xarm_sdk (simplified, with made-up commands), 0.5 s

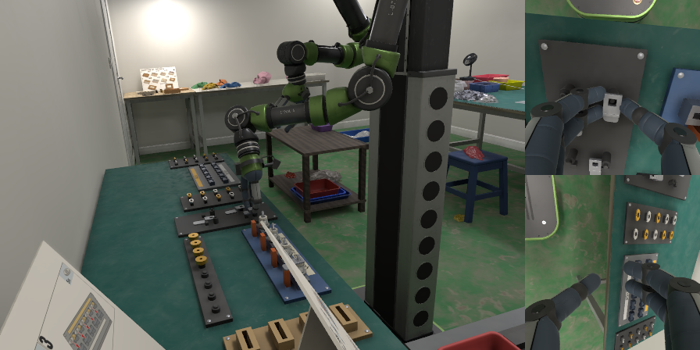R 224 -198 189, 47 7 -88, 87 12 48, 26, tips 0 -22 145, 12 21 147, -12 21 147. L 421 50 28, 0 -4 -100, 4 100 -4, 14, tips 0 16 145, 12 -16 147, -12 -16 147. Base. Camera 707 1006 450, -30 -90 -31, -94 33 -6
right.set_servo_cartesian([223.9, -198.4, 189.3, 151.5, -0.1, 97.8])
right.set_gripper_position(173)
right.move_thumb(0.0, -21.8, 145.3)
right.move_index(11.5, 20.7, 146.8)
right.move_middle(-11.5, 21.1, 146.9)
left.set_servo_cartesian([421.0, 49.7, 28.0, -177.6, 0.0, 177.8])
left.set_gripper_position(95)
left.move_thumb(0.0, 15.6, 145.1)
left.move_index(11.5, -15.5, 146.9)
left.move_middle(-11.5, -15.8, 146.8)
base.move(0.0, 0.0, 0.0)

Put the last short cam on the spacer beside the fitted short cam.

right.set_servo_cartesian([223.8, -198.2, 189.4, 151.5, 0.0, 97.8])
right.set_gripper_position(172)
right.move_index(11.5, 20.4, 146.7)
right.move_middle(-11.5, 20.8, 146.9)
left.set_servo_cartesian([426.8, 129.1, 87.3, -177.5, 0.0, 178.2])
left.set_gripper_position(0)
left.move_thumb(0.0, 4.9, 141.0)
left.move_index(11.5, -5.7, 144.2)
left.move_middle(-11.5, -7.0, 144.0)
